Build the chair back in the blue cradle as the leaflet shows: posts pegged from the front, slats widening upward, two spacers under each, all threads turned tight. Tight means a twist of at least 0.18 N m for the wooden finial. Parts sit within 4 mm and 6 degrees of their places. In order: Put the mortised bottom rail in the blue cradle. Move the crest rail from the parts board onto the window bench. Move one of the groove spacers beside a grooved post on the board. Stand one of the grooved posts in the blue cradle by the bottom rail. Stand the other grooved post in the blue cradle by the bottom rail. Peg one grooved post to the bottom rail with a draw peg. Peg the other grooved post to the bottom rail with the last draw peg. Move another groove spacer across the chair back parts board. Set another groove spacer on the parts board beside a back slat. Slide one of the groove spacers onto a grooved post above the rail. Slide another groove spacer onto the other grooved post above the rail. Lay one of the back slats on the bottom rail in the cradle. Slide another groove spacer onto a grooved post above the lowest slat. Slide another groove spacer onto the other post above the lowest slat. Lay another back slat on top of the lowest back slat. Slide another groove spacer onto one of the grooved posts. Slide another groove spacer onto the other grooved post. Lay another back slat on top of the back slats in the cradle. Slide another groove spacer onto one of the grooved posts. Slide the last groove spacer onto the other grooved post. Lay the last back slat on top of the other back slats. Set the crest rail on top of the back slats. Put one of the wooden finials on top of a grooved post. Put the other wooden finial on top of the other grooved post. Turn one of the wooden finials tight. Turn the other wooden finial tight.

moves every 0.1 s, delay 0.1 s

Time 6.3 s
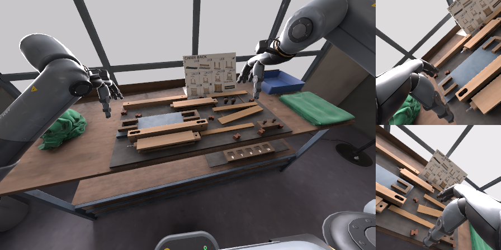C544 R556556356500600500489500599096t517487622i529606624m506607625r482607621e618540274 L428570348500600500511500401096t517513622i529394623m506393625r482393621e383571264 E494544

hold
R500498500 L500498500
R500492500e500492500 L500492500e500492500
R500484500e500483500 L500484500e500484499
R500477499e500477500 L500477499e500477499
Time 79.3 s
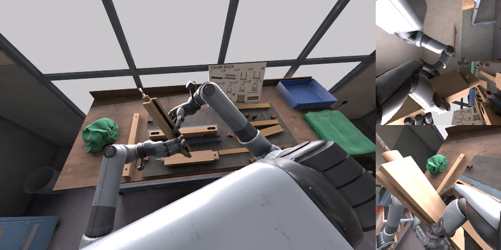C555 R482610321460528413434557549053t517511623i527581625m506581624r484582621e576611287 L488625312571533563432557546058t517494624i527420625m506419625r484418621e435622208 E476555

Lt502468496i499516497m500510498r500504499
Lt502465494i499519496m500511497r500505499
Lt502464493i498520496m500514497
Lr500505500
R500499499500499500500
L500500499500500500500
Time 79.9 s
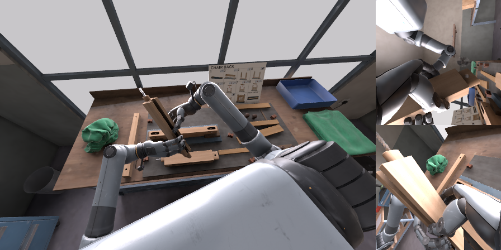C555 R482610321460528413434557549053t517511623i527581625m506581624r484582621e576611287 L488625312570533563432557546055t517492624i526422625m506420624r484419621e435622208 E476555

hold
Rt502518498i499489499m500493499r500497500
Rt501500500i500499500m500499500r500499500
Rt500499500i500501500m500501500r500501500 L500500500
Rt500499500i500501500m500501500r500502500
Rt500499500i500502500m500502500r500502500
R500500499t500498500i500502500m500502500r500503500
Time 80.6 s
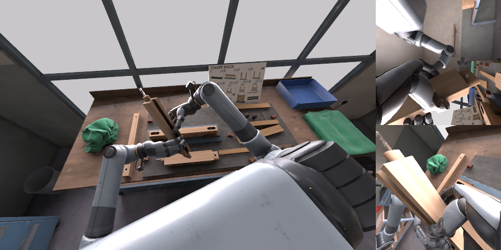C555 R482610321460528413433557548058t517509623i527584625m506584625r484583621e576611287 L488625312570533563432557546055t517492624i526422625m506420624r484419621e435622208 E476555

Rt500492500i501507500m500508500r499508500
Rt500488500i501514499m500515499r499513500
Ri501515499r499510500
Ri501507500m500506500 Lm500512498r500505499
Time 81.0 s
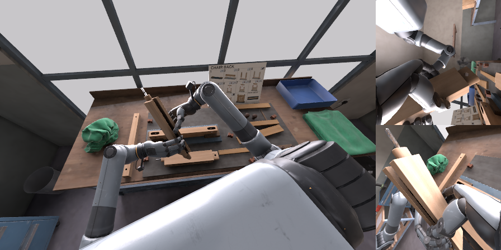C555 R481610321460528412433557548073t517502624i528591625m506592625r483592621e576611287 L488626312570533563432558546054t519492624i526423625m506420624r484420621e435622208 E476555

Ri500500501
Rm500498500
R502499503i500498500m500499500 Lt498464493i499517497
R505497510
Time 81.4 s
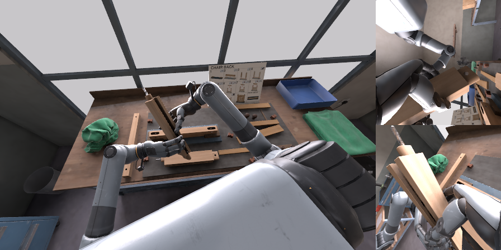C555 R482610321460528412433557548085t517496623i528598625m506598625r483597621e576611287 L488626312571533563432558546054t519493624i526423624m506421624r485421621e435622208 E476555

R508494518
R511492524
R512491525
R510493521
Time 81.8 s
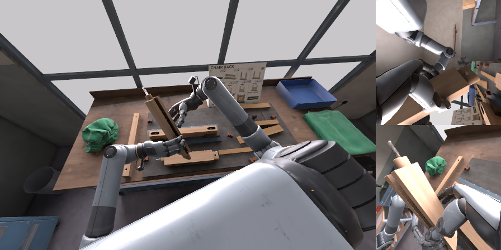C555 R485608327460528412433557548084t517496623i528597625m506597625r483597621e576609292 L488625312571533563432558546054t519493624i526423625m506420624r485421621e435622208 E476555

R506495513
hold
R501499500 Lt497464493
hold
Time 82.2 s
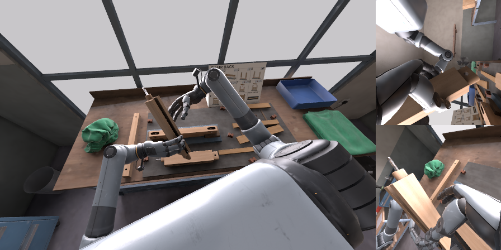C555 R487606334460528412433557548085t517496623i528597625m506597625r483597621e575607295 L488626312571533563432558546054t519493624i526423625m506420624r485421621e435622208 E476555

hold
R507505494
R515511488
R524519482
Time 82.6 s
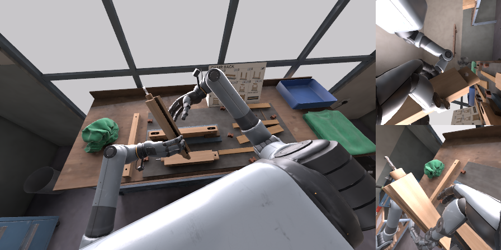C555 R489607333461528412433557548085t517496623i528597625m506597625r483597621e576607294 L488626312571533563432558546054t517493624i526424625m506420624r484420621e436622208 E476555

R530526477 L500498500500499501500
R533532475 L494495505499496504500
R533535476e517504460 L486493511498493507500
R531537477 L477492520498488510500
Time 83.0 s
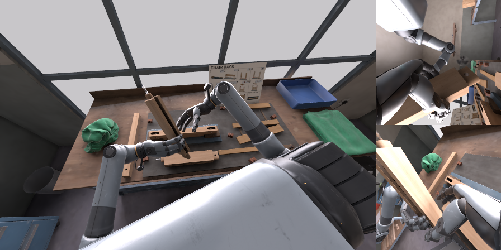C555 R500617324460528413433557548085t517496623i528597625m506597625r483597621e585609281 L487625313568535564430557543054t517493624i526424625m506420624r484420621e435622208 E476555

R529539477 L470491526498483513500
R529538478 L466495529499480514500
R528535479 L465501530502479515500
R523528482 L465508531505480515500e502500502
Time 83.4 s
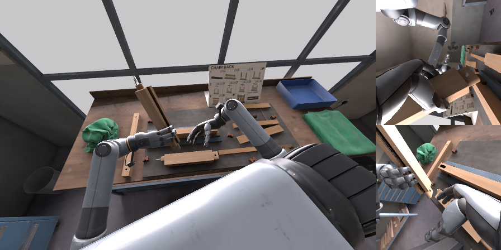C555 R514634315460528413433557548085t517496623i528597625m506597625r483597621e591609265 L475623324546548575414545524054t517493624i526424625m506420624r484420621e431621209 E476555

R516519487 L465513531507480514500e507502503
R508510494 L466519531509481513500e508502502
L468522528510484512500e508502502
R500500500 L474520522509487510500
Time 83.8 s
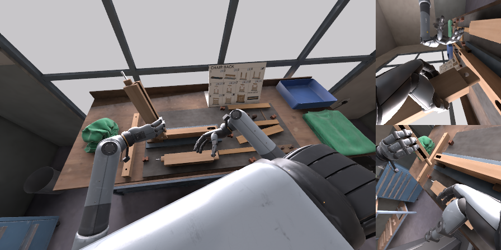C555 R521642309460528413433557548085t517496623i528597625m506597625r483597621e593608258 L458628338513546588403526500054t516493624i526424625m506420625r484420621e432621211 E476555

L482515514507491507500
L492508506504495504500
L497503501
hold
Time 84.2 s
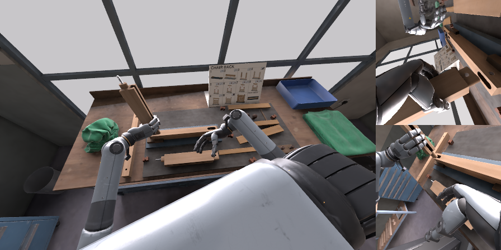C555 R521643309461528412433557548085t517496623i528597625m506597625r483597621e594608258 L450635345496538592402517489054t516493624i526424625m506420625r484420621e434622211 E476555

L500499499500500501500
hold
hold
L500505502504498502500e497499497
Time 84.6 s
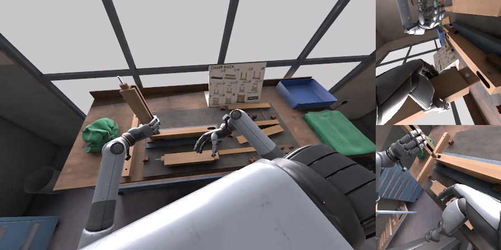C555 R521643309461528412433557548085t517496623i528597625m506597625r483597621e594608258 L449635345496538592402516489054t516493624i526424625m506420625r484420621e434622211 E476555

L500510503507496504500e493498495
L500511502506496503500e493499495
L499508500e496500498
L497505499e497499499
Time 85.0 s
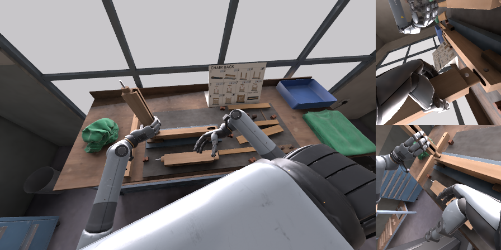C555 R521643309461528412433557548085t517496623i528597625m506597625r483597621e594608258 L449638346490531594402513486054t516493624i526424625m506420625r484420621e432621210 E476555

L494502499t501464493i499516497m500513497r500505500e496499500
L493502498500501501500e496499500
L493503498499501503500e497499500
L497504499499500506500
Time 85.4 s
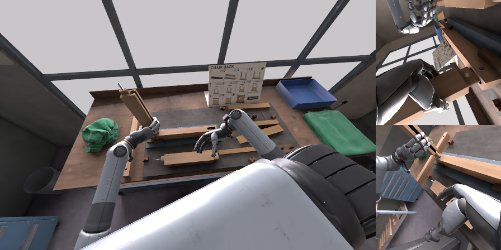C555 R521643309461528412433557548085t517496623i528597625m506597625r483597621e593608258 L447639346491530595402513486054t516492624i526423625m506420625r484420621e431621210 E476555

L503502500499500508500
L507501500499499510500
L508501500499499511500
L506502500499500507500
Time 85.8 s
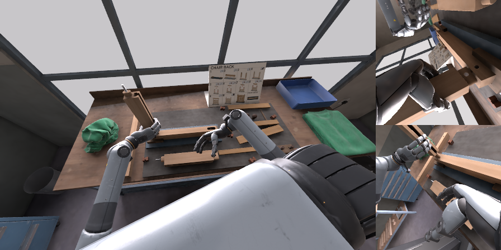C555 R521643309461528412433557548085t517496623i528597625m506597625r483597621e593608258 L448641346488531594401504486054t518492624i526423625m506420624r484420621e432621210 E476555

L503502500
hold
L500499499
hold
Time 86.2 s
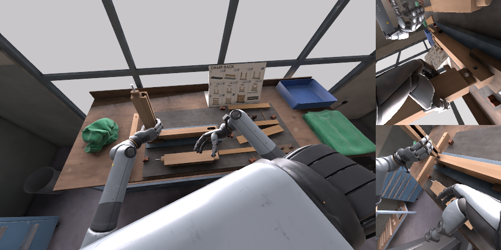C555 R521643309461528412433557548085t517496623i528597625m506597625r483597621e594608258 L450642346486531594401498486054t517492624i526423625m506420624r484420621e434622210 E476555

hold
L500499499
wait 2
L500499498
hold
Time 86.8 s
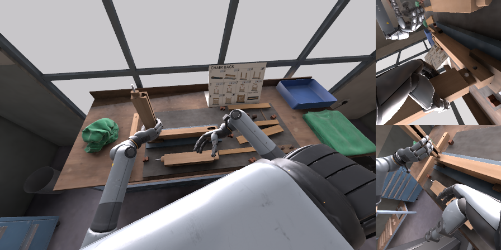C555 R521643309461528412433557548085t517496623i528597625m506597625r483597621e594608258 L450642346486531594401498486054t517492624i526423625m506420624r484420621e434622210 E476555

hold
hold
L500501499
L500503499
L500507499499500500500
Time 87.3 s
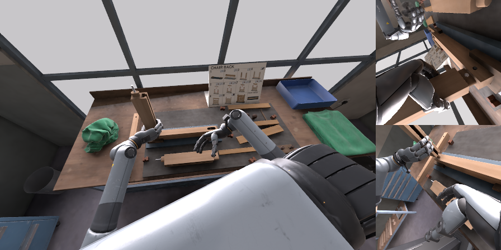C555 R521643309461528412433557548085t517496623i528597625m506597625r483597621e594608258 L450643346486531594401498486054t517492624i526423625m506420624r484420621e434622210 E476555

L500509499
L500510498
L500509498
L501507498499500501500
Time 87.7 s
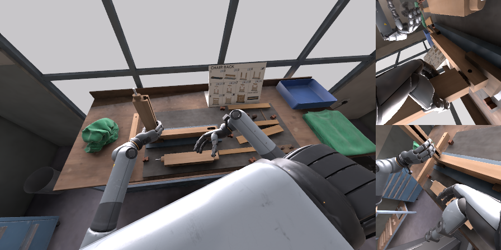C555 R521643309461528412433557548085t517496623i528597625m506597625r483597621e594608258 L450647346486531594401498486054t517492624i526423625m506420624r484420621e433622210 E476555

L501504499
L500502499499500500500
hold
L500501498
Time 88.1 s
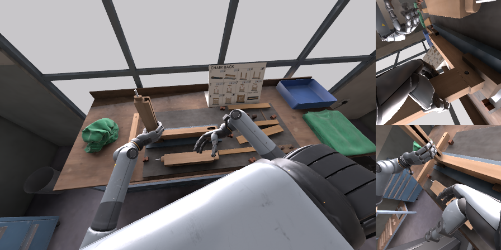C555 R521643309461528412433557548085t517496623i528597625m506597625r483597621e593608258 L450648346486532594401497486054t516492624i526423625m506420624r484420621e432622211 E476555

hold
R500500499501500500500t500502500i500498500m500498500r500498500 Lt500473496i500512498m500510498r500504499
R497502500504501497500t500505501i500497501m500499500 Lt500491500i500504500m500503500r500501500
R493504500509501492500t500502500i500498500m500498500r500499500 Lt500501500i500499500m500499500r500499500
R488507500515502485500 Lt500501500i500499500r500498500
R484509501520503481500 L500501499t500501500i500498500m500498500r500498500
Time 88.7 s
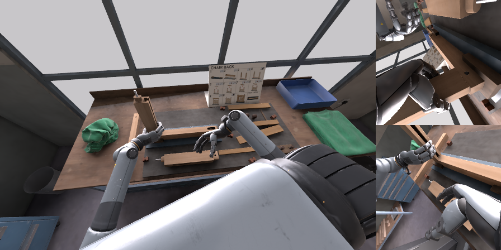C555 R519644309462536415437557552080t517499624i528595625m506596625r483595621e594608258 L450648346486532594401498486057t517494624i526422625m506420625r484419621e432621210 E476555

R482510501522504479500 Lt500501500i500498500m500498500r500497500
R481511501523504479500e499501499 L500500498t500504500i501493500m500494500r500494500
R480511500523503480500 L501497493t501508500i501485500m500489500r499490500
R480510500523503480500 L502495486i501485500m500489500r499489500
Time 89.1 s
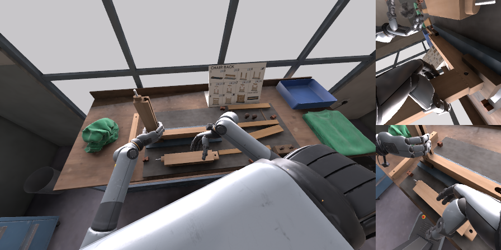C555 R513649311473569433457554572080t517499623i528595625m506595625r483595621e596606257 L450649346486532594401497486063t516497623i527419625m506416625r484416621e433622210 E476555

R481510500523503480500 L503491477t500503500i501491500m500492500e506499477
R480511500523503480500 L504490472e507498472
R479512499523504479500 L503491475t500498500e505497475
R479513499523504478500 L502494482i500501500e503497482
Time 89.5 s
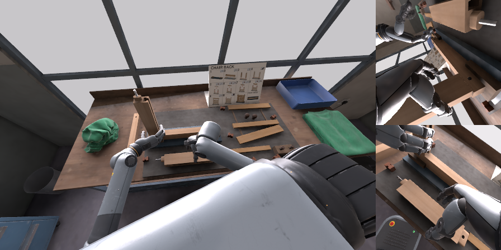C555 R505655312495592461475537589080t517498623i528595625m506595625r483595621e590610261 L452646337486532594401497486081t517503623i528405625m506405625r483405621e435621201 E476555

R478514500523503479500 L501496491e502499490
R479513501523503480500
R484510501519502484500
R489506500513501489500
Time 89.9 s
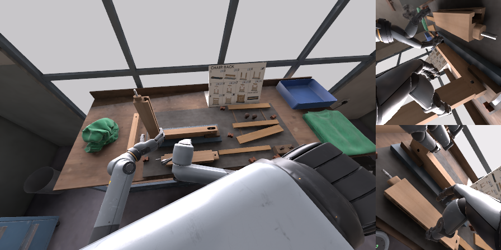C555 R497660313523597493488510599080t517498623i528595625m506595625r483595621e576617268 L452644332486532594401497486080t517501623i528406625m506405625r483405621e436620196 E476555

R495503500506501495500
hold
R500501500500500500500
hold
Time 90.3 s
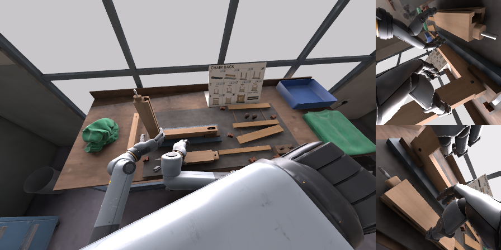C555 R495662313533594503490500600080t517498623i528595625m506595625r483595621e570619270 L453644332486532594401497486080t517501623i528406625m506405625r483405621e436620197 E476555

R500500500
hold
hold
R501504500
R501509500
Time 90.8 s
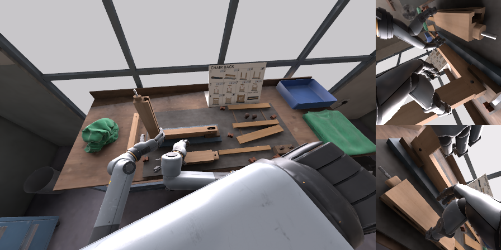C555 R495662313533594503490500600080t517498623i528595625m506595625r483595621e570619270 L452644332486532594401497486080t517501623i528406625m506405625r483405621e436620196 E476555

R501513500
R501516500500501500500
R502516500
R502516500
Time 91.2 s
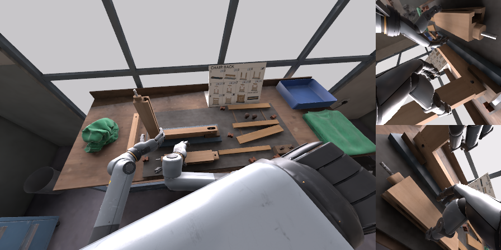C555 R495667313533594503491500600080t517498623i528595625m506595625r483595621e570619269 L452644332486532594401497486080t517501623i528406625m506405625r483405621e436620196 E476555

R502514500
R502512500
R502510500
R501507500
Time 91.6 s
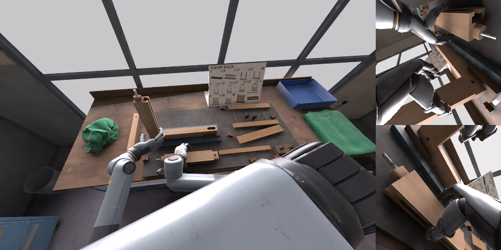C555 R496674313533594503491500600080t517498623i528595625m506595625r483595621e570619269 L452644332486532594401497486080t517501623i528406625m506405625r483405621e436620196 E476555

hold
hold
hold
Rt500506500i500495500m500495500r500496500
hold
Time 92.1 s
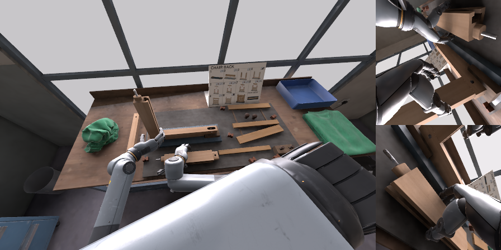C555 R496675313533594503491500600080t517498623i528595625m506595625r483595621e570619268 L452644332486532594401497486080t517501623i528406625m506405625r483405621e436620196 E476555

Rt500506500i500495500m500495500r500496500
Rt500506500i500495500m500495500r500496500
Rt500506500i499495500m500495500r500496500
Rt500505500i500495500m500495500r500496500
